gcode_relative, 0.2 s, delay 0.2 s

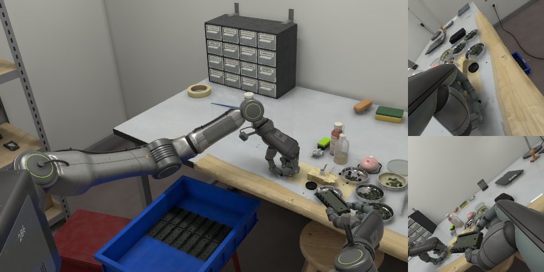R 847 189 119, -24 93 -29, 97 25 0, 22, tips 19 29 148, 18 83 149, 8 54 75, -12 51 67, -26 49 60. L 782 519 -4, 1 0 -100, -84 54 0, 0, tips 21 -45 128, 23 -65 129, 8 -51 84, -12 -48 75, -25 -46 68. Camera 500 -600 837, 3 86 -51, 99 -8 -8

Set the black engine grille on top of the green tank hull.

T1 G91 G1 X0.0 Y-0.1 Z0.0 A0.0 B0.0 C0.0 S6.5
T2 G91 G1 X-0.6 Y0.1 Z10.6 A0.0 B0.0 C0.0 S0.2
T2 M100 (middle) -0.1 0.0 -1.2
T2 M100 (ring) 0.0 0.0 -1.3
T2 M100 (little) -0.6 -0.8 -2.4
